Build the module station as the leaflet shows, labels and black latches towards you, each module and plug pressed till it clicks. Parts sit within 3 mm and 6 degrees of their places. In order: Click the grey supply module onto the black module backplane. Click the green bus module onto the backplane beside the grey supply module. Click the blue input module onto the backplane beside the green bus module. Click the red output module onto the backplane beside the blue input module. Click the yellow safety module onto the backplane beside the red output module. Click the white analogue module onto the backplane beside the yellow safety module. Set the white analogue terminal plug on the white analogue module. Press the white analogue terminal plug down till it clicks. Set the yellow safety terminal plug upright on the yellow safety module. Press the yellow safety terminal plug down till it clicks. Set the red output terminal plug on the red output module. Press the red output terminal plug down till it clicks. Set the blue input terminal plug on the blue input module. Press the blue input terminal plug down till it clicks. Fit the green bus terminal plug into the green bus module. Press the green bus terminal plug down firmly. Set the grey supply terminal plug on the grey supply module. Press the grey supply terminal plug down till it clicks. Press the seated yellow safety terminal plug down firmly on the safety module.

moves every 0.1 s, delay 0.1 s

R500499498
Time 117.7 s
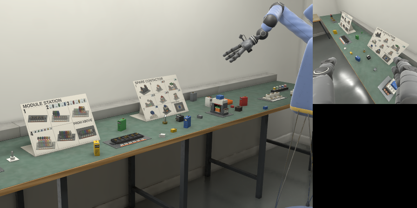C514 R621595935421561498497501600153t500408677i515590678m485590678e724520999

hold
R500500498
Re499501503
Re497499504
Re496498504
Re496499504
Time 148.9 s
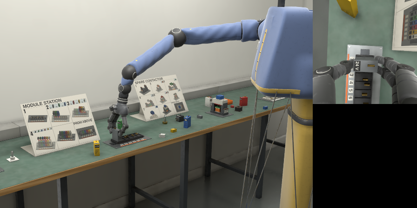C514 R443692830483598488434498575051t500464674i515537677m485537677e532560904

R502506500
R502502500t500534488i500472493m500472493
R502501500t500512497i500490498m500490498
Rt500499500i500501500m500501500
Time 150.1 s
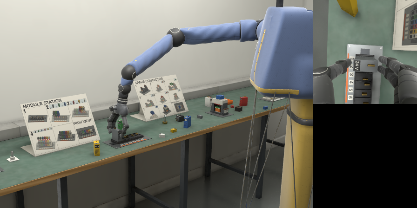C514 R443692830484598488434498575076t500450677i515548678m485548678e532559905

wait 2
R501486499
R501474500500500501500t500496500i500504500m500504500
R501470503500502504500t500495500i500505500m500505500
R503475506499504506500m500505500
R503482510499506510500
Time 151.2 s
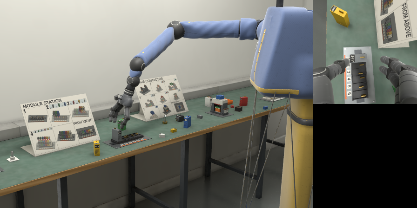C514 R444678838460591490448487585085t500445677i515553678m485553678e534549929

R504496521494512512500
R504496523494513510500
R503497525493513509500
R503498527492514507500
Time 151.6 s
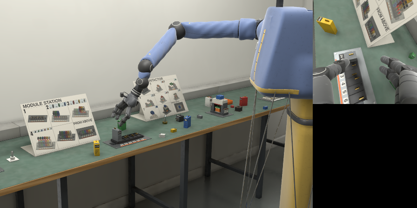C514 R445677848444582491468488594086t500445677i515553678m485553678e537552943

R503497529492515506500
R502497529493515505500
R502499530493516503500
R502499531494516502500
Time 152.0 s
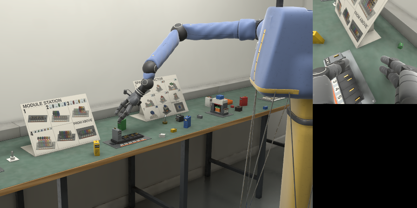C514 R445676862436576496491497600086t500445677i515553678m485553678e542556955

R502499531495516502500
R503500531496517502500
R502500529497518502500
R501500527500518502500
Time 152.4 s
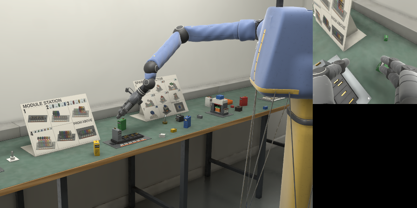C514 R446676876434575507516505598086t500445677i515553678m485553678e545561961

R502502526502517503500
R502503523505517504500
R501504521507516504500
R501505515507513504500
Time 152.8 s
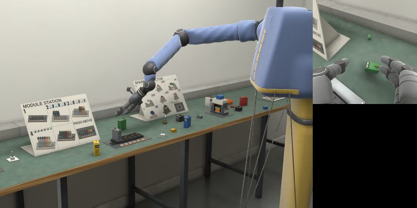C514 R446678888435571526541504591086t500445677i515553678m485553678e543567956

R502506510506509504500
R502503505504505503500
hold
hold
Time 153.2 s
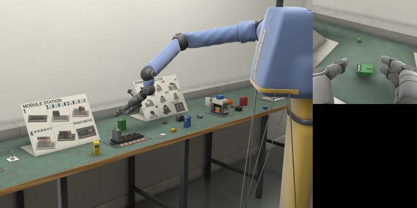C514 R447680893435566538550501586086t500445677i515553678m485553678e542571951

hold
hold
R500507500501501500500
R500515501
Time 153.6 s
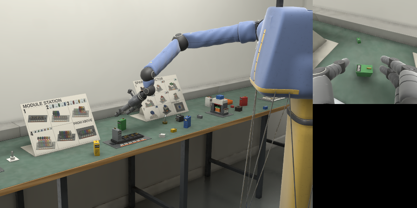C514 R446680893435566538551500586086t500445677i515553678m485553678e542572950

R501521501
R501522500t500504500i500496500m500496500
R502521499t500505500i500495500m500495500
R502517499t500505500
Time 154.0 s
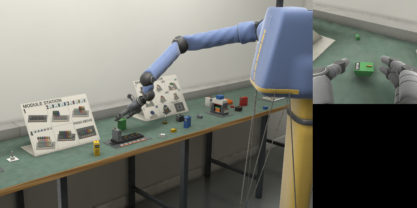C514 R446690894436566539551499586083t500447677i515552678m485552678e542577948

R502514499t500505500i500495500m500495500
R502510499t500505500i500495500m500495500
R501504499t500505500i500495500m500495500
R501500499t500505500i500495500m500495500
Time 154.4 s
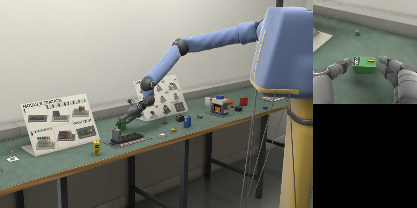C514 R446696894435565539551499586071t500453677i515546678m485546678e542579947

Rt500505500i500495500m500495500
Rt500505500i500495500m500495500
Rt500505500i500495500m500495500
Rt500505500i500495500m500495500
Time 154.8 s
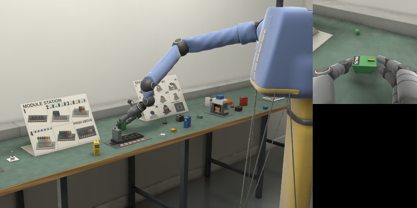C514 R446696894435565539551499586060t500459677i515541678m485541678e542579947

Rt500505500i500495500m500495500
R501497499t500501500i500499500m500499500
R501489499t500518495i500487497m500487497
R501480499t500535487i500474492m500474492
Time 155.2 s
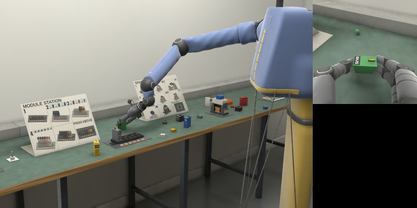C514 R446694894435565539551499586053t500462676i515538678m485538678e542578947

R501470499t500546479i500464487m500464487
R502463498
R501462498i500463487m500463487
R501468499
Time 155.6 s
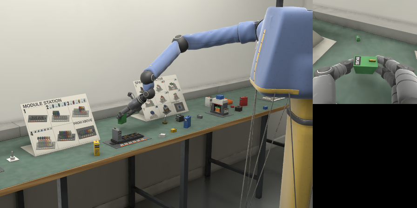C514 R447679894435566539551500586051t500464676i515537678m485537678e542572951

R501481499
R500492499
hold
hold
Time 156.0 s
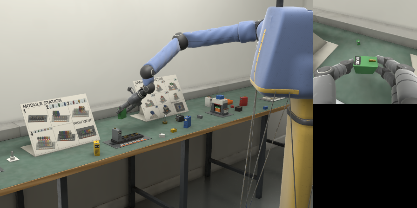C514 R446676894435566539551500586051t500464676i515537678m485537678e542570951

R502489495497496499500
R503480490494492499500
R504479487493488499500
R504484483493485498500
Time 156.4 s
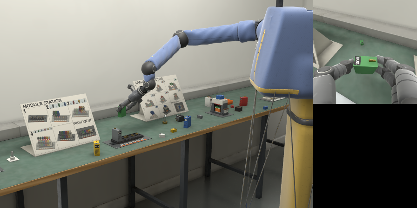C514 R447670890432569525540506592051t500464676i515537678m485537678e544564960

R504487478494483498500
R504488474495482499500
R505490473498482500500
R504491472500481501500
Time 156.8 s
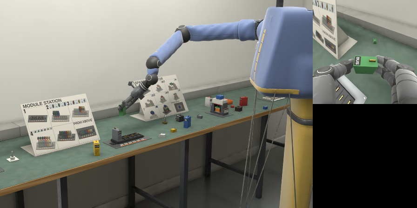C514 R448666878429571504515510598051t500464676i515537678m485537678e548557968

R504493470502481501500
R505494469504482501500
R505494469506483501500
R505495469506483501500e494488489
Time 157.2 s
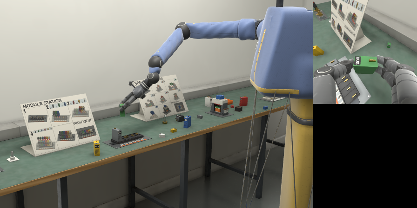C514 R449664867429570492492503600051t500464676i515537678m485537678e547552967

R505497469506483501500
R504497469506483502500
R504499470505483502500
R504499471503482501500
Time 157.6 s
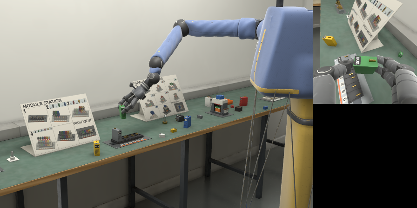C514 R451664852432570478463493593051t500464676i515537678m485537678e544548961

R504500473500482500500
R503501475498482501500
R503503477495483501500
R503505480493485501500
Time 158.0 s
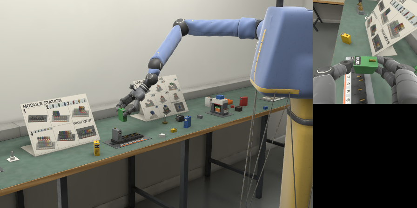C514 R452666840440568459441496580051t500464676i515537678m485537678e544548961

R502514488495490501500
R502524495497495501500
R502530498
R501530499
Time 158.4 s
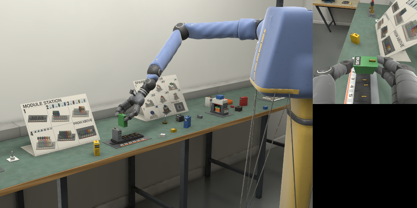C514 R452675838442566452435498576051t500464676i515537678m485537678e544557961

R501528499
R501523499
R502513499
hold
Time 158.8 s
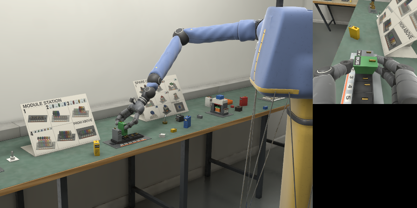C514 R452685838442566452435499576051t500464676i515537678m485537678e544564959

hold
hold
hold
R496500495
R492503492
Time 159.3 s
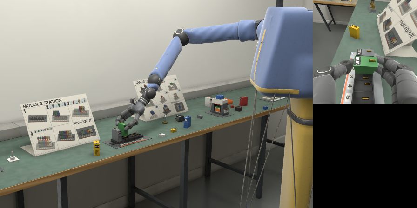C514 R451686838442566452435499576051t500464676i515537678m485537678e544564958

R494507493
R498510496500500500500
R501510499
R501509500
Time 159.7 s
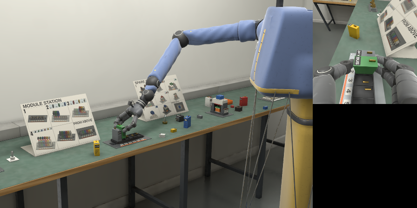C514 R449690836442566452435499576051t500464676i515537678m485537678e543568955

R502511499
R501513499
R502517499t500543481
R502521499
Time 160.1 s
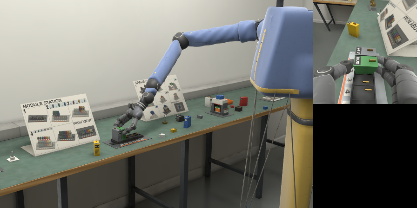C514 R449692836442565451435499576051t500464675i515537678m485537677e543570954

R501521500
hold
R502521500
hold
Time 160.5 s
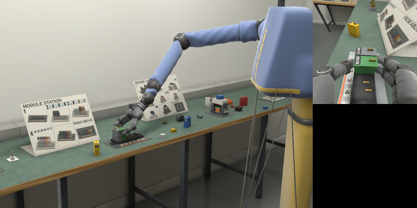C514 R449692836441564451435499576051t500464675i515537677m485537677e543571954

R502520500
R502516500
R502511499
R502506499e499498498
R502502499t500534488i500472493m500472493
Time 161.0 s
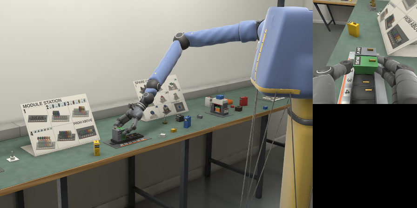C514 R449692836442565451435499576051t500464675i515537677m485537677e543569954

R502501499t500512497i500490498m500490498
Rt500499500i500501500m500501500
Rt500498500i500502500m500502500
Rt500498500i500503500m500503500
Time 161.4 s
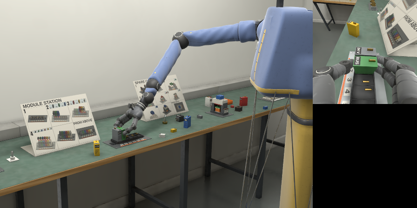C514 R449692836442566452435499576056t500461675i515539678m485539677e543569954

Rt500497500i500504500m500503500
Rt500489500i500510500m500510500
Rt500489501i500508500m500508500
Rt500493501
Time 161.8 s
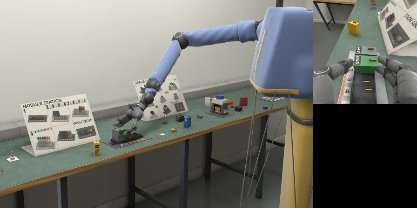C514 R449693836442566452435499576074t500451676i515547678m485547678e543569954

R501498499
hold
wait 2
R501486499
R502472500t500496500i500504500m500504500
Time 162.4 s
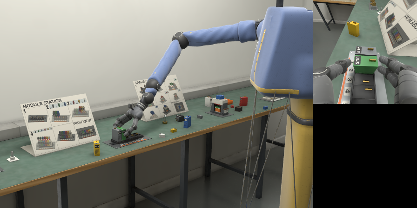C514 R449691836442566452435499576076t500450676i515548678m485548677e543567954

R509465505502503500500t500495500i500505500m500505500
R518468511504507499500
R529475519506511498500
R538482526506514498500
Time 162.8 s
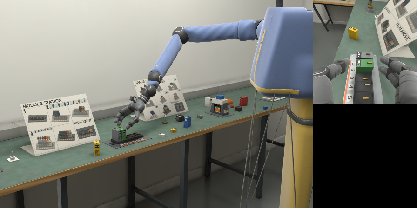C514 R455678840439568458441497581084t500446676i515552678m485552677e544557961

R543488530505515497500
R544492531502514497500
R544494532500514497500e512497523
R545495532499514496500
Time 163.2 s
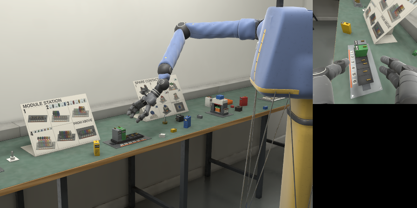C514 R473674853435571475459495591085t500446676i515553678m485553677e549553971

R545496531498513496500
R544497531497513496500
R544498532496513496500
R544499532496513496500e518504525
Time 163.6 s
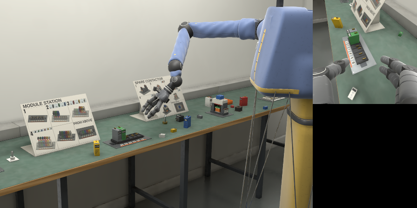C514 R495672870435574485480502598085t500446676i515553678m485553677e557554983

R544499532496513496500e517501524
R544499532496513495500
R545500532497513495500
R545501532497513495500
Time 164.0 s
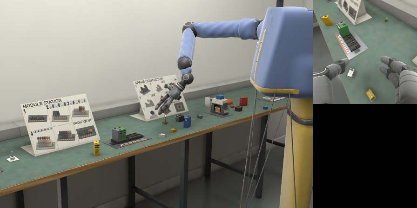C514 R514672884437577492499510600085t500446676i515553678m485553677e564555993

R544502531498514495500e509499512
R544503532499515494500e502495504
R543503531501515494500e495495496
R543504531502515494500e490493488
